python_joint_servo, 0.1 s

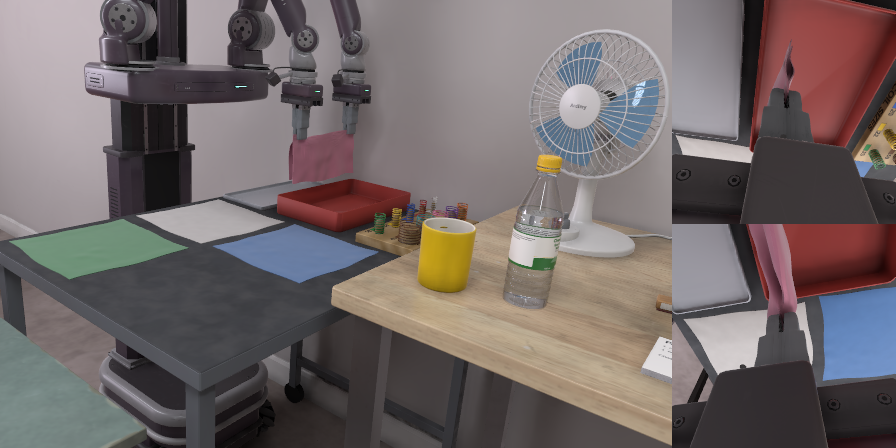R joints -44 33 20 97 -1 30 -46, 350 88 205, 0 0 -100, 100 1 0, 2. L joints 19 7 48 103 1 22 70, 350 287 204, 1 -1 -100, 100 0 1, 2. Torso joints 822. Base. Camera 1293 -967 421, -58 76 -30, 78 62 7
right.servo_j([-0.765, 0.579, 0.342, 1.699, -0.009, 0.520, -0.808])
right.gripper.move(0.002)
left.servo_j([0.330, 0.121, 0.835, 1.799, 0.020, 0.376, 1.220])
left.gripper.move(0.002)
torso.move(0.822)
base.move(0.000, 0.000, 0.000)

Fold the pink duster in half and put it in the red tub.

right.servo_j([-0.788, 0.603, 0.331, 1.667, -0.010, 0.542, -0.784])
right.gripper.move(0.001)
left.servo_j([0.362, 0.130, 0.830, 1.790, 0.002, 0.381, 1.214])
left.gripper.move(0.000)
